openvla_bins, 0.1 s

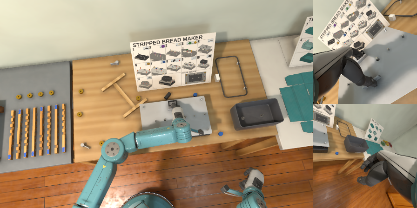R 346 295 883, 0 32 95, 68 -69 23, 26, tips 15 26 125, 24 67 126, 7 67 126. L 102 76 1123, -2 32 95, 13 94 -32, 94, tips 16 -2 125, 22 -111 121, 4 -111 123. Base. Camera 1195, 0 -32 -95

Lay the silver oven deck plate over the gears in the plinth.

128 128 128 128 128 128 70 128 128 128 128 128 128 128 128 128 127 127 128 128 128 128 210 128 128 128 128 128 128 128 128 128 128 128 128
